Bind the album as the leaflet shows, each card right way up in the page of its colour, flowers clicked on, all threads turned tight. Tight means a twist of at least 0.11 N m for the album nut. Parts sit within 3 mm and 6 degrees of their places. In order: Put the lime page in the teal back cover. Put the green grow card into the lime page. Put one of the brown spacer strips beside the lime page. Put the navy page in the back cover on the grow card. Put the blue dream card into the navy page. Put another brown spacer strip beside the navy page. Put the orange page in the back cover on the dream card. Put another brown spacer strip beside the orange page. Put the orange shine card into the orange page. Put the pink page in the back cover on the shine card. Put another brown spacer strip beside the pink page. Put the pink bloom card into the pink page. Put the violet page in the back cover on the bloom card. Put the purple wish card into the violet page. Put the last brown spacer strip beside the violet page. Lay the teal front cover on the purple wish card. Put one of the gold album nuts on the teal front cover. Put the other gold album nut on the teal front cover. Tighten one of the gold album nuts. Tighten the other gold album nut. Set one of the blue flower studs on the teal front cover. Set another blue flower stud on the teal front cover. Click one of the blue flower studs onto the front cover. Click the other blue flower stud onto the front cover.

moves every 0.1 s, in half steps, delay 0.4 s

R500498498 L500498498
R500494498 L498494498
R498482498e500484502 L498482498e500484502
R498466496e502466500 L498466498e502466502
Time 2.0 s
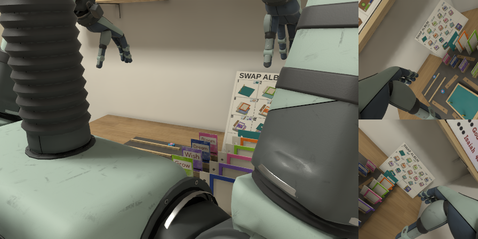C519 R548524394500600500557500582081t513490603i518589604m503590605r489590602e546485310 L459531448500600501442501418081t513510603i518411604m503411605r489410602e460485369

R498454496e500456502 L500454496e500456502
R500446496e494456504 L500446496e496456500
R500452498e496458504 L500452498e498458502
R498456498e500460502 L498456498e500460502
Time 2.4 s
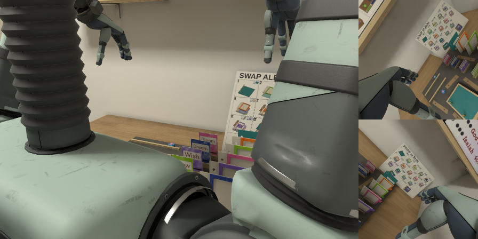C519 R548521395500600500557500582081t513490603i518589604m503590605r489590602e545484310 L459528448500600501442500419081t513510603i518411604m503411605r489410602e459484369

R500460498e502460502 L498460498e502460502
R500460498e502460502 L500460498e502460502
R500464498e504462502 L500464498e504460502
R498474498e508466501 L498474498e508464503
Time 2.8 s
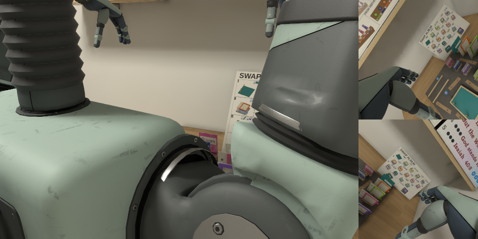C519 R548510394500600500558500582081t513490603i518589604m503590605r489590602e544474310 L459517448500600501442501418081t513510603i518411604m503411605r489410602e459474369

L498488498
hold
hold
hold
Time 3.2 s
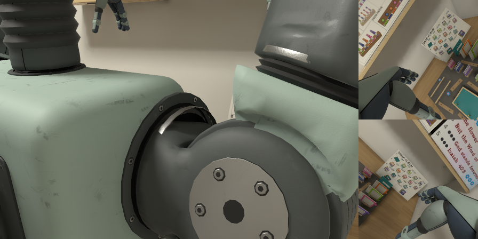C519 R548502394500600500558500582081t513490603i518589604m503590605r489590602e545465310 L459509448500600501442501419081t513510603i518411604m503411605r489410602e459465369

hold
hold
Le487492491
Le471486482
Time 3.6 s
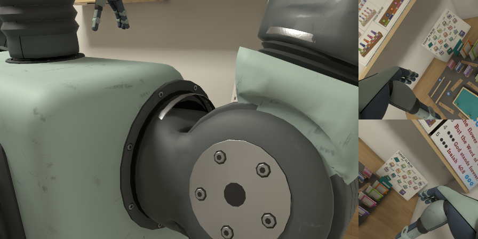C519 R548501395500600500557500582081t513490603i518589604m503590605r489590602e546463310 L459509448500600501442500418081t513510603i518411604m503411605r489410602e460463369

L500498496e467486479
Le473490484
hold
hold
hold
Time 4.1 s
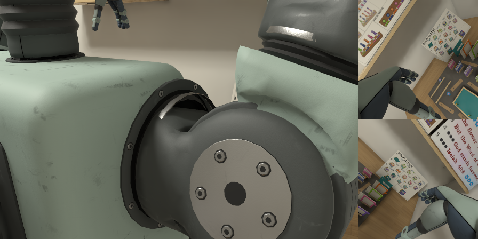C519 R548501395500600500558500582081t513490603i518589604m503590605r489590602e545463310 L459509448500600501442500418081t513510603i518411604m503411605r489410602e457461367

B500503501
B502511504
R496498498 B503522507
B505533510
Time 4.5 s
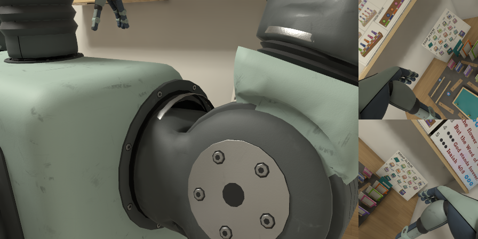C519 R548501394500600500557500582081t513490603i518589604m503590605r489590602e545463310 L459509448500600501442500418081t513510603i518411604m503411605r489410602e453460365

B506542513
B507549516
B507554518
B508558519
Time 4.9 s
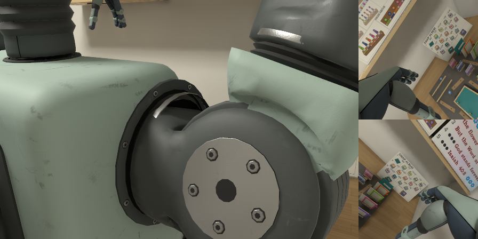C519 R545501397500600501557500582081t513490603i518589604m503590605r489590602e542463314 L455508450499600501443501418081t513510603i518411604m503411605r489410602e449460368

B508559519
B508558519
B507555518
B507551517
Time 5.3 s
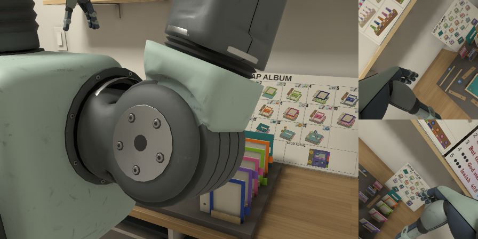C519 R524501417500600500553500585081t513490603i518589604m503590605r489590602e526463332 L432509465500600501447500415081t513510603i518411604m503411605r489410602e431460381

B506544515
B505535512
B504526508
B502515505
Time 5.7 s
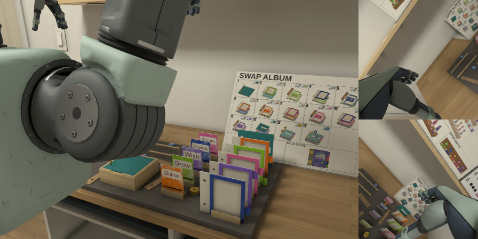C519 R498501438500600500548500588081t513490603i518589604m503590605r489590602e506463353 L403509480500600501452500412081t513510603i518411604m503411605r489410602e408460396

hold
hold
hold
hold
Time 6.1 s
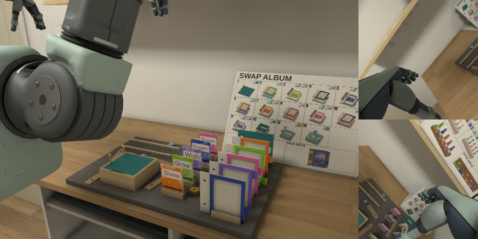C519 R481501450500600500544500590081t513490603i518589604m503590605r489590602e493463365 L385509489500600500455500411081t513510603i518411604m503411605r489410602e393460405

hold
hold
hold
hold
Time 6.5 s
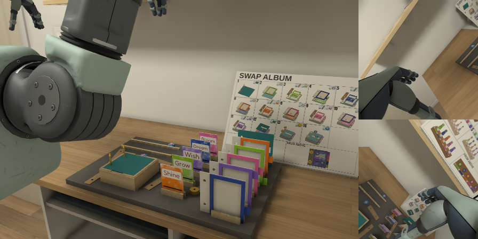C519 R481501450500600501544500590081t513490603i518589604m503590605r489590602e492463366 L385508489499600501456501410081t513510603i518411604m503411605r489410602e392460406

hold
Lt501500500i500499500
Lt520487502i501492497m500496500r500499500
Lt544462495i502484491m500486497r499492497
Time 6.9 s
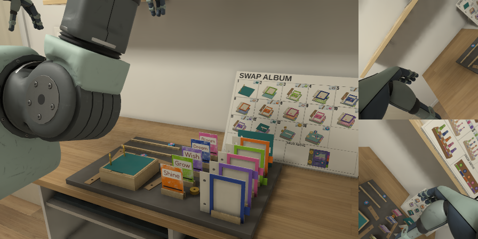C519 R480501451500600500544500590081t513490603i518589604m503590605r489590602e491463367 L384509490500600501456500410081t513510603i518411604m503411605r489410602e391460406

Lt548438479i504471480m500471488r498483492
Lt525425463i504474479m500472487r497479489
Lt495437464i503484485m500480487r497479485
Lm500490492
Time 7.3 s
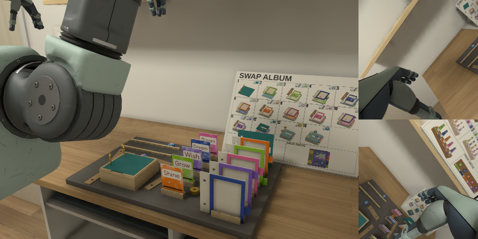C519 R480501450500600500544500590081t513490603i518589604m503590605r489590602e491463367 L384508489500600501456500410081t517508604i518410604m503410605r489410602e391460406

Lt486485492i500498498m500494494r499495495
Lt494499501i496510509m500507505r500503502
Lt494512508i492538522m500543517r501529516
Lt488524510i492564521m501579500r504568507
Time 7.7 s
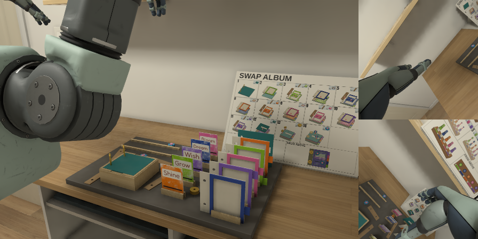C519 R480501450500600500544500590081t513490603i518589604m503590605r489590602e491463367 L384509489500600501456500410038t564431572i522383585m503378593r487387591e391460406

Lt479534505i497563510m502574471r505577474
Lt474535495i500539500m501544459r504552457
Lt482524494m501514472r502518466
Lt489514495i500504499
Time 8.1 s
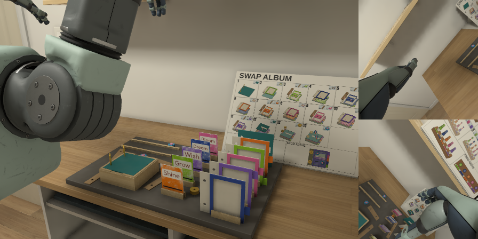C519 R480501450500600500544500590081t513490603i518589604m503590605r489590602e491463367 L384509489500600501456500410015t549419568i518394596m503388598r486390592e391460406

Li500504499m500501496r501500495
R506506496t500502501i500498501m500498500r500498500 L506506494r500500496
R525526492504500506500t500506501i500494501m500494500r500494500 L525524486500504500500t498501499i500503499
R547548486505500510500t500509501i500491501m500491500r500491500 L548540480500508500500r500500499
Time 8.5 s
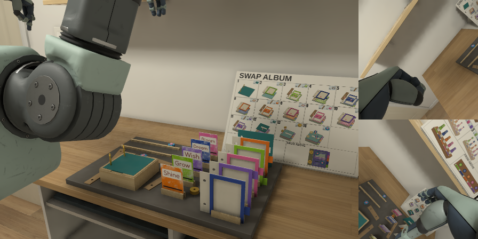C519 R480501450500600500544500590081t513490603i518589604m503590605r489590602e491463367 L384509489500600501456500410000t524457571i514455606m505463566r491466561e391460406

R568564481507500515500t500510500i500490500m500489500r500490500 L546534481500506500500
R566560481507500515500t500510500i500490500m500489500r500490500 L523514488
R533534487t500510500i500490500m500489500r500489500 L502502494
R502508494t500511500i500490500m500489500r500489500
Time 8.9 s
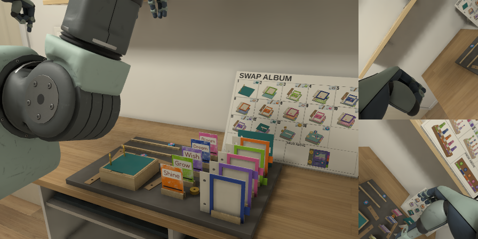C519 R482504450499600501544500590081t513492604i518586605m503587605r490587602e495464365 L386511489500600501455500411000t518462568i514459605m505463562r492467556e394461405

Rt500512500i500489500m500489500r500489500
R492498501500500500500t500511500i500489500m500489500r500489500
R500498500t500510500i500489500m500489500r500489500
Rt500510500i500489500m500489500r500489500
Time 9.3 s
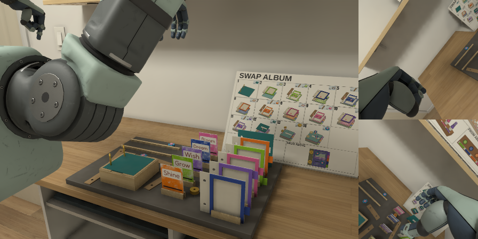C519 R495515447489599505544500590056t513505604i518573605m503574605r490574602e511471360 L393516486499600501452500412000t517463567i514460605m505463562r492466556e398462404

Rt500509500i500494500m500495500r500495500 L502498496
Rt500503500i500496500m500496500r500496500 L500498496
Rt500501500m500499500 L498498496
Rt500503499i500496499m500497499
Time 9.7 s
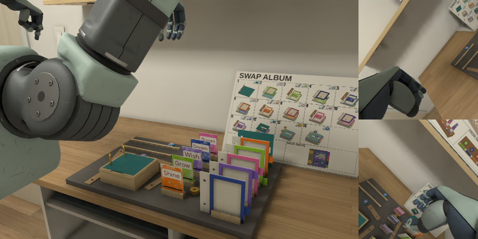C519 R493515448490599505544500590029t513518605i518559606m503560605r490560602e511472360 L391516486500600500452500412000t517463567i514460605m505463562r492466556e398462404

Rt500502500i500499500m500499500
hold
R514516495502500504500 L514516505500508500500
R537540489505500508500i500501500 L531540514502520500500
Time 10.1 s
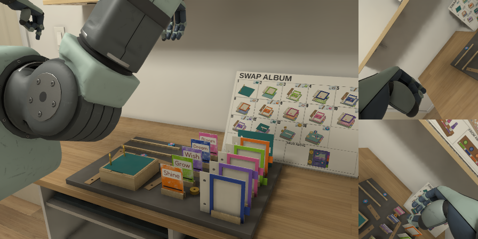C519 R494515447490599505544500590016t513524605i518553606m503553605r490554602e511472360 L392516486500600501452500412000t517463567i514460605m505463562r492466556e398462404

R557560484507500513500 L551562520502526500500
R570570481507500515500 L563574517502528500500
R574574480509500517500 L570578507500528500500
R572574479509500517500 L571576495500526500500e520516528
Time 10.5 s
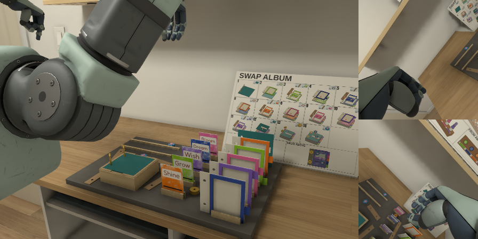C519 R495516447489599506544500590013t513526605i518552606m503552605r490553602e512473359 L393517486500600500450500413000t517463567i514460605m505463562r492466556e398462405

R570574479509500515500 L569572483502520500500e511508513
R570574479509500515500 L570568475502516498500e504502504
R570574479509500517500 L571566467500512500500e500500500
R570576481509500517500 L571564461500510500500e500500498
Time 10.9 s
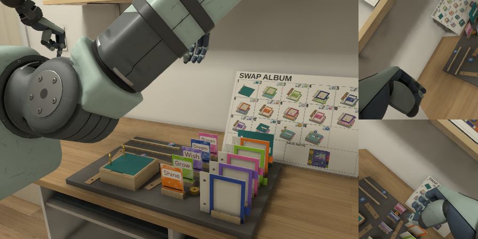C519 R509531444478597511544500590014t513526605i518552605m503552605r490553602e527486351 L406533491500600501433500426000t517463567i514460605m505463562r492466556e402465414

R569576483509500515500 L572562457502508498500e500502502
R569574483507500515500 L570562457500508498500e501504510
R569574483507500517500 L570560457500508500500e503508518
R569574483509502517500 L570562457500506500500e504510526
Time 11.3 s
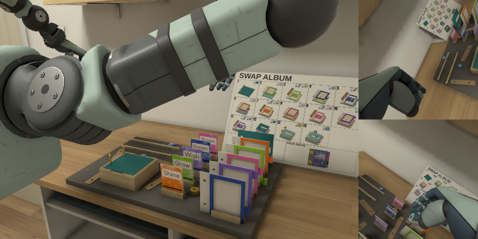C519 R525548440466592518544499590014t513526605i518552606m503552605r490553602e537505341 L422549486499600501424500435000t517463567i514460605m505463562r492466556e404466415

R570574481509502517500 L572562457500506500500e509516535
R570574481509500515500 L572562455500508500500e515524541
R553566488509500513500 L572562455500508498500e519532546
R528556496507502513500 L572560457500508498500e524538550
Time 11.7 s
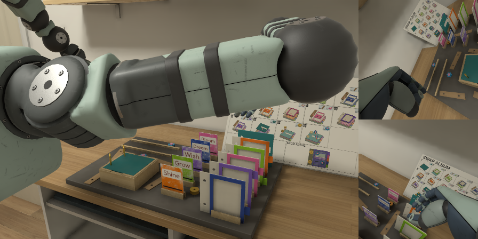C519 R541565437455586523544499590014t513526605i518552606m503552605r490553602e539518335 L439563477499600502420501440000t517463567i514460605m505463562r492466556e404467416

R510534499503502508500 L569560459500508500500e528546552
R500512498 L569560459500506500500e532556553
L570562457500506500500e534566549
L570560457502508498500e536574547
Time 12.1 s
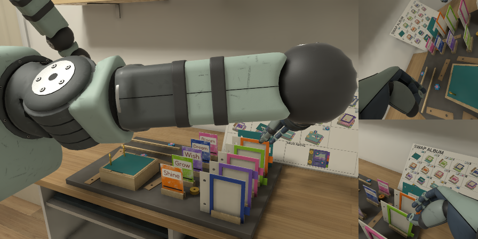C519 R556581433445579528544498590014t513526605i518552606m503552605r490553602e540524336 L455577467499600502417500445000t517463567i514460605m505463562r492466556e406472425

L570562457502508498500e539582543
L569562459500506500500e539588537
L555560466500506500500e532588533
L534554479500506500500e518580529
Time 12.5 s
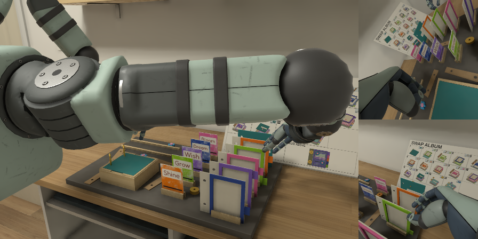C519 R557586433442576530545499590014t513526605i518552606m503552605r490553602e541525338 L472591458499600501414500449000t517463567i514460605m505463562r492466556e413483436

L515536489e506554521
hold
hold
hold
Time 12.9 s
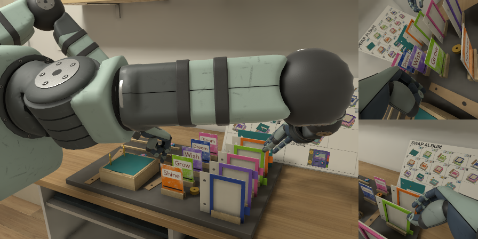C519 R558586433442576530545499589014t513526605i518552606m503552605r490553602e541525338 L487605450499600502411500454000t517463567i514460605m505463562r492466556e421502444

hold
hold
hold
R494496500 L494498502
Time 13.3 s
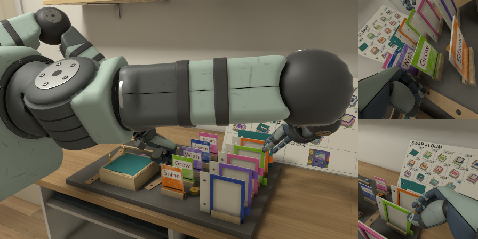C519 R557586434442576530545499589014t513526605i518552606m503552605r490553602e541525338 L489609448499600501410500456000t517463567i514460605m505463562r492466556e421508447

hold
hold
hold
R492510505 L498510502
R483524511 L498520502
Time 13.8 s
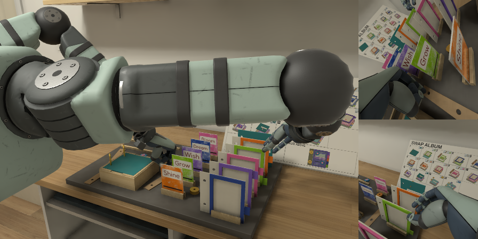C519 R557586434442576530545499589014t513526605i518552606m503552605r490553602e541525338 L489609448499600501410500456000t517463567i514460605m505463562r492466556e421508447

R479528512 L496520502500502500500
R481522509 L496514500
R486510503
L496502498
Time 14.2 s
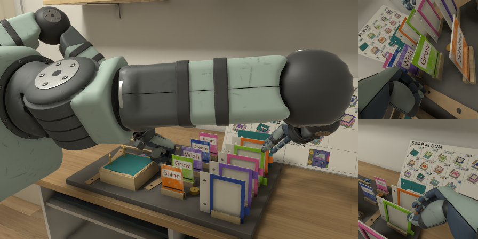C519 R557587434442576530545499589014t513526605i518552606m503552605r490553602e541525339 L488610449499600502410500456000t517463567i514460605m505463562r492466556e421509447

hold
R498498500
L496502496
L493502489e498506504
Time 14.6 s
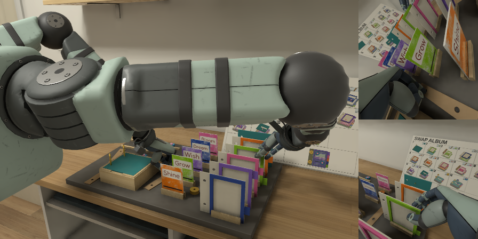C519 R553592436442576530545499590014t513526605i518552606m503552605r490553602e541526341 L488613449499600502410500456000t517463567i515461604m505463562r492466556e422511447

L486502479e495508508
L479502466e493508510
L475502456e498506504
L474502452
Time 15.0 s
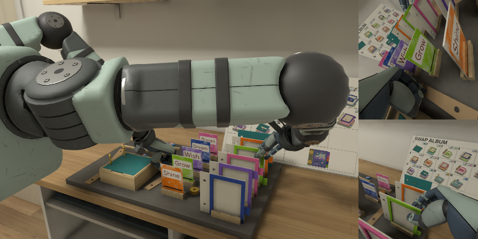C519 R553592436442576530545499589014t513526605i518552606m503552605r490553602e541526341 L488613449499600502410500456000t517463567i515460604m505464562r492466556e422511447

L474502452
L473502454
L473502456i501503499e504510500
L479500462e499518508
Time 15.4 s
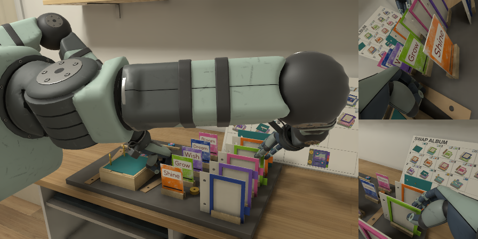C519 R553592436442576530545499589014t513526605i518552606m503552605r490553602e541526341 L485613443500600502410501456000t517463567i514458605m505463562r492466556e420512449

L484496475e498510506
L489478487i500503499e494490502
L492454497i499500500
L481430511500496500500
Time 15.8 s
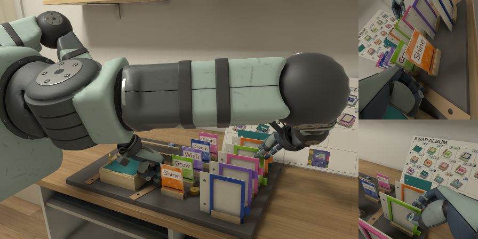C519 R553592436442576530545499589014t513526605i518552606m503552605r490553602e541526341 L480613434500600502410500456000t517463567i514458605m505463562r492466556e421511448

L466418521500492500500
L457414531500490498500i500499500e444424502
L449416536500490500500
L438432545500490500500
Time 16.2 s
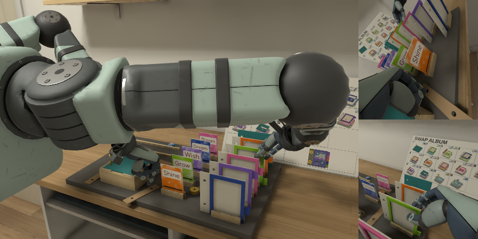C519 R553592436442576530545499589014t513526605i518552606m503552605r490553602e541526341 L478609431499600502410500456000t517463567i515461604m505464562r492466556e420509449

L428452553500490500500
L421474558500490500500i500499501
L419498560500488500500
L430534553500488500500
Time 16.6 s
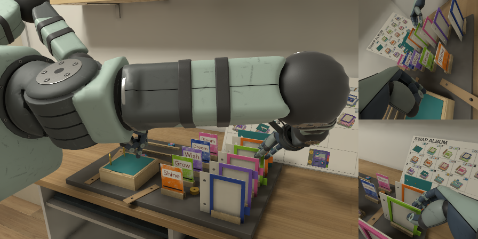C519 R553592436442576530545499589014t513526605i518552606m503552605r490553602e541526341 L469590437500600502413500450000t517463567i515461604m505464562r492466556e407493449

L443566542500490500500i500499500
L455584533500490502500e482572545
L462588527502490500500
L471580518502490500500
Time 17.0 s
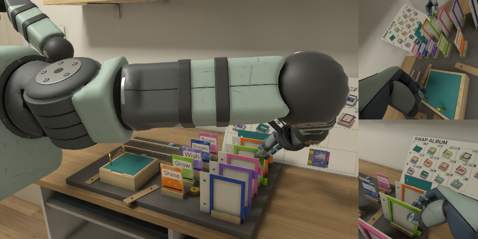C519 R553592436442576530545499589014t513526605i518552606m503552605r490553602e541526341 L453584450500600501418501443000t517463567i515461604m505464562r492466556e387488454

L481562509500492500500
L492534501
hold
hold
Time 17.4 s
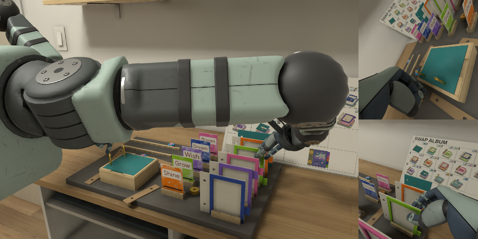C519 R553592436442576530545499589014t513526605i518552606m503552605r490553602e541526341 L443601458499600501422500437000t517463567i515460604m505463562r492466556e381502464

hold
hold
Rt500502500i500498500m500498500r500498500 L500510498
R498498500t500506500i500494500m500495500r500495500 L500520498
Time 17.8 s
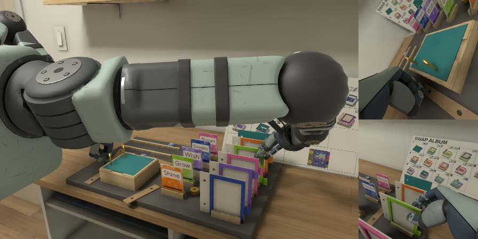C519 R553592436442576530545499589014t513526605i518552606m503552605r490553602e541526341 L441610459499600501425500434000t517463567i515460604m505463562r492466556e382509466

Rm500494500r500494500 L500520500
Rt500505500i500494500m500494500r500494500 L500512500
Rt500505500i500494500m500494500r500494500 L498506498
Rt500505500m500495500r500495500 Li499496502
Rt500504499i500497499m500499499r500494500
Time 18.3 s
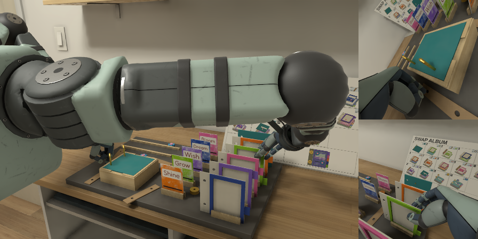C519 R553592436442576530545499589010t513528605i518550606m503550606r490551602e541526341 L441612459499600501425500434000t517463567i515460604m505464562r492466556e383511467

Rt501509496i499495498m500498498 Li499497501
Rt501514493i499493496m500497497r500497499 Li499499501
Rt501512495i499495497r501496498
Rt501512495i500494497
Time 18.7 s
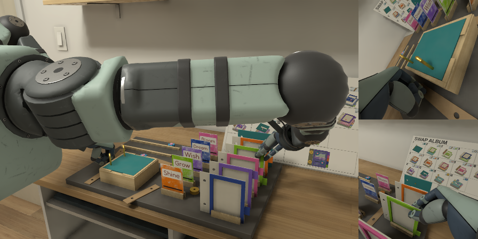C519 R553592436442576530545499589000t513532605i518545606m503544606r489544603e541526341 L442613459500600502425501434000t517463567i515461604m505464562r492466556e384512467

R496492498500498500500
R496470500
R494442502
R488416505
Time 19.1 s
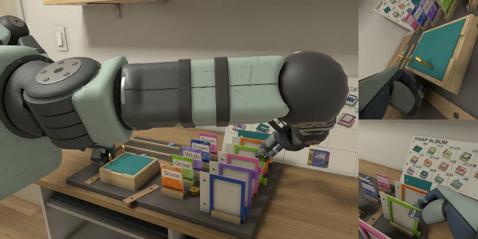C519 R553592436442576530545499589000t513533604i517544605m503544605r489542603e541526341 L442613459500600501425501434000t517463567i515462604m505464562r492466556e384512467

R479402508498500500500 Li499497501
R463406513492500503500
R448420518483500507500e497464518 Li499497501
R436446519473500510500e497462536 Li499496501
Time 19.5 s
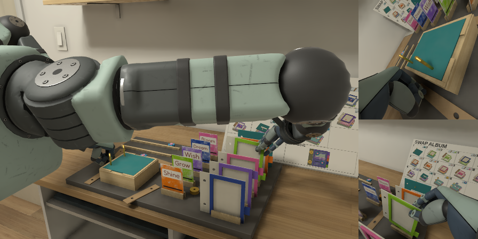C519 R553586437442576529544499590000t513534604i518544605m503544605r489541602e541525339 L442614459500600501425501434000t517463567i515462604m505464562r492466556e384512467

R430470519469500514500 Li499495501
R428486519467500513500
R431496517467500513500
R431508517467500513500
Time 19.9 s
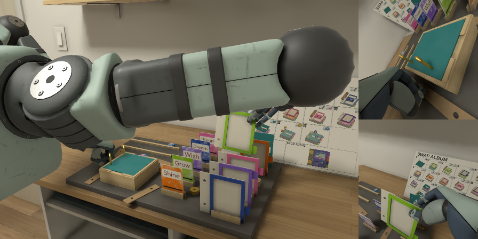C519 R546566439440576525544505590000t513534604i518545605m503544605r490540602e540518339 L442613459500600502425501434000t517463567i515462604m505464562r492466556e383512467

R432520517467500515500
R434526517467502515500
R432530517467502513500 Li499494502
R433532515467500513500
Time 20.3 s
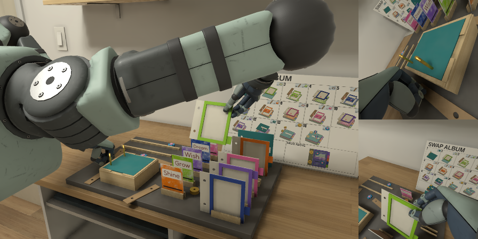C519 R530562443433574506543532585000t513534604i518545605m503544604r490540602e538509350 L442614459500600501425501434000t517463567i515462604m505464562r492466556e384512467

R433532515467500513500
R432530517467500513500 Li499493502
R432530517467502513500
R433532515467502513500
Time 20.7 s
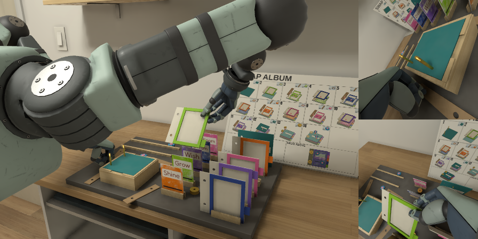C519 R516568446425565489538557573000t513534604i518545605m503544604r490540602e535505365 L442613459500600501425501434000t517463567i515462604m505464562r492466556e384512467

R433532515467500513500
R433532515467500515500 Li498493502
R435532515469502514500t499511496i499492497m501499500
R435534515469502514500 Li498492502
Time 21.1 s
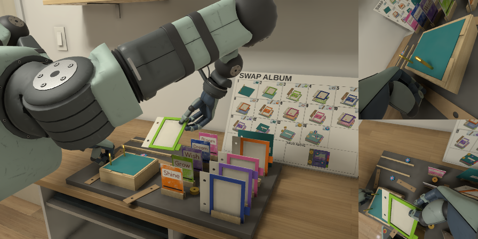C519 R501575450418551474531577555000t513534604i518545605m503544604r490540602e530506381 L441613459500600501424501434000t517463567i515461604m505464562r492466556e384512467

R437534513469502514500
R453534508471502512500
R474532504479500508500
R490518501490500505500
